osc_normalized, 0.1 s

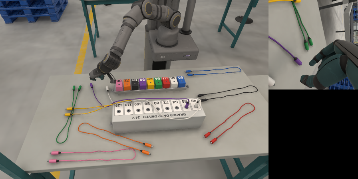R 368 -436 100, -49 6 -87, 1 -100 -7, 14, tips 13 21 104, 13 58 105, 5 37 62. Base. Camera 1087 -281 748, -69 4 -72, 7 100 -1

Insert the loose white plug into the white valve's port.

[0.025, 0.035, -0.034, 0.017, 0.095, -0.016, 0.66, 0.000, 0.000, 0.000, 0.000, 0.000, 0.000, 0.000, 0.000, 0.000, 0.000, 0.000, 0.000]
